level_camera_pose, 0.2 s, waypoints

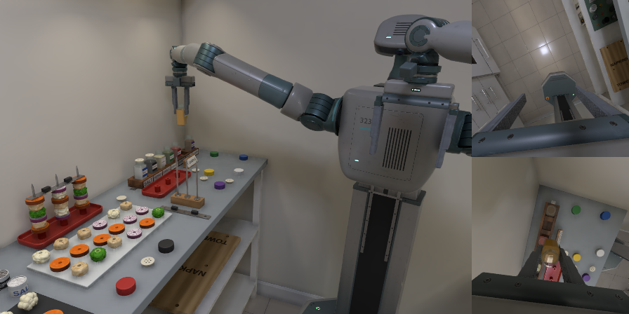R -251 305 1533, 1 100 -1, 97 -1 -24, 43. L 396 233 718, 0 100 0, -80 0 60, 128. Base. Camera 563, 1 32 95, 100 -2 0
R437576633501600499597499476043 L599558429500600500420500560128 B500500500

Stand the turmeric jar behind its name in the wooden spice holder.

R435593644500600500596500471035 B499500500
